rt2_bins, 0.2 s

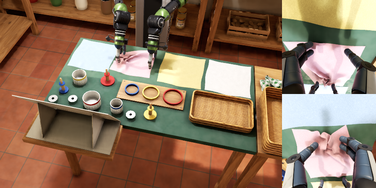R 423 -96 28, 0 0 -100, -100 0 0, 55, tips 0 -37 146, 12 35 147, -12 35 147. L 423 93 32, 0 0 -100, 100 0 0, 81, tips 0 50 145, 12 -48 146, -12 -48 146. Base. Camera 1642 294 1187, -63 -13 -76, -23 97 1

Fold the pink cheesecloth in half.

0 128 128 132 128 128 128 94 128 127 128 128 130 128 128 129 128 127 128 131 128 128 128 92 128 128 128 128 128 128 128 128 128 128 128 128
